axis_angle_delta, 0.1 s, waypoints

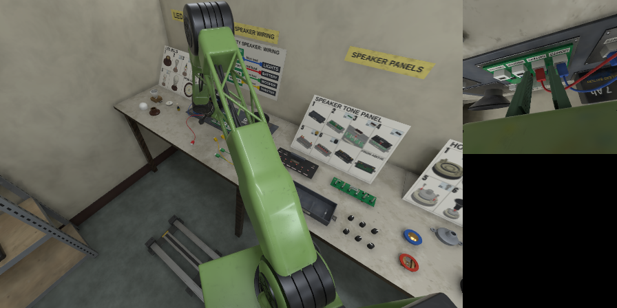R 971 -46 38, 33 -47 -82, 82 58 0, 29. Base. Camera 16 171 785, 65 -20 -74, -29 -96 0

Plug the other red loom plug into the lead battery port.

position: -1.3 2.5 4.0; rotation: 0.69 0.58 0.43 6.8
base: 0.0 0.0 0.0
